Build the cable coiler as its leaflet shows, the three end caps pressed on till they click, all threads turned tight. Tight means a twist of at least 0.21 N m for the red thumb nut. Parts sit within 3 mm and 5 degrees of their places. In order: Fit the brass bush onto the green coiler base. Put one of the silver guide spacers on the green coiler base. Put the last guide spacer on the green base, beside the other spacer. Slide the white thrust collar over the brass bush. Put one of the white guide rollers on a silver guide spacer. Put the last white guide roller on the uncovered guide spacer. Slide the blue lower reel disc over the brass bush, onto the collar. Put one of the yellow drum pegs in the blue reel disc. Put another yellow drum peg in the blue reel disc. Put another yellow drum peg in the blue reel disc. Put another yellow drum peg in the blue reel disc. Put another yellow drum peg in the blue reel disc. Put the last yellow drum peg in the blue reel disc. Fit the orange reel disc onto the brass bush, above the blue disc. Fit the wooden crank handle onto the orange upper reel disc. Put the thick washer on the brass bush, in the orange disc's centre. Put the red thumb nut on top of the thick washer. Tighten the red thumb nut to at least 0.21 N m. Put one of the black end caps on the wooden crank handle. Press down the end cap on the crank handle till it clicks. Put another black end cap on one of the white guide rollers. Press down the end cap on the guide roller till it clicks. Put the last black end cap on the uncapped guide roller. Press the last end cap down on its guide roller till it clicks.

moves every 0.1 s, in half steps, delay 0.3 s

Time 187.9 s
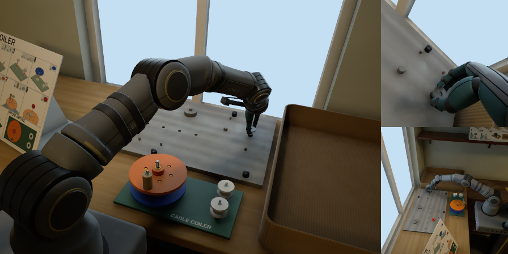C535 R553640457500600500541500591022t513522605i520555606m506557606e490566382

R403462416499446501500
R402466415499446501500
R400470413499446501500
R399472412499446501500
R397474410500446503500
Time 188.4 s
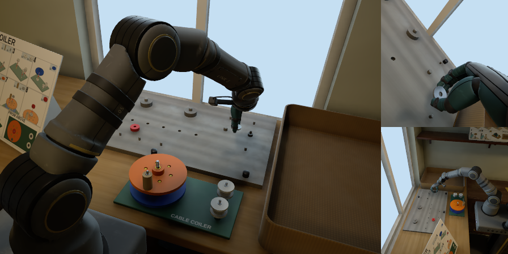C535 R537630443501600500515500599022t513522605i520555606m506557606e485546371

R399474409500446503500
R397478408500446503500
R397480408499446501500
R396482409499446501500
R399486409499448501500
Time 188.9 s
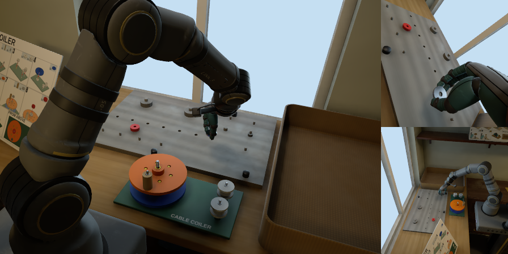C535 R518625425501600500480500598022t513522605i520555606m506557606e478534357

R400490410499452501500
R405498415499456501500t499508498
R421508430499468501500
R441516446
R464514468
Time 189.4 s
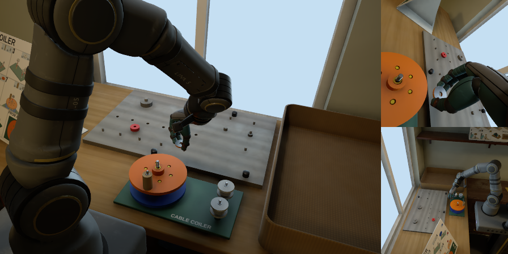C535 R498621408501600501448500585022t513522605i520555606m506557606e467527346

hold
R494504494499498501500
hold
hold
hold
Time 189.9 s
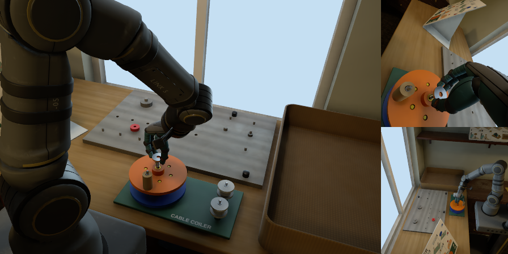C535 R486623397500600500437500577022t512521605i520555606m506557606e461525341

Rt502509498i500496499m499495498
hold
R501498501
R503498503
hold
